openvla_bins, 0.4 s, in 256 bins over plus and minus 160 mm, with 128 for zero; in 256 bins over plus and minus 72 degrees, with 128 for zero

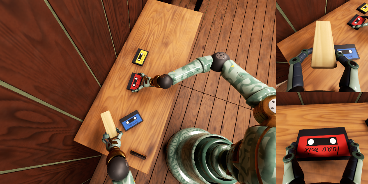R -11 -51 791, -79 -2 62, 29 -89 34, 83, tips 0 -54 94, 0 53 94. L -111 164 613, -29 -43 86, 92 -37 12, 33, tips 0 25 96, 0 -19 96. Camera 730, -2 -35 -93

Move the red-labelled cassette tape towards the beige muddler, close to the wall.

125 121 113 128 128 128 248 128 129 128 128 128 128 128 128 128 128 128 128 58 128 128 128 128 128 128
